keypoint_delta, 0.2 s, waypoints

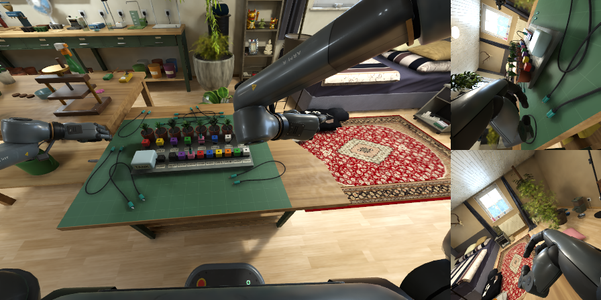R 233 262 378, 41 35 84, 90 1 -44, 5, tips 17 31 107, 25 62 109, 6 44 75, -13 40 66. L -534 457 486, -2 82 57, -96 14 -24, 5, tips 17 -31 108, 25 -61 109, 6 -44 75, -13 -40 66. Base. Head -1 47. Camera 525, 0 74 68, 100 0 0

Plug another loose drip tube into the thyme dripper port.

R500500500504500498496500502t499500500i500500500m500500500r500500500 L501527495502500501493501500t499500500i500500500m500500499r500500499 B500500500
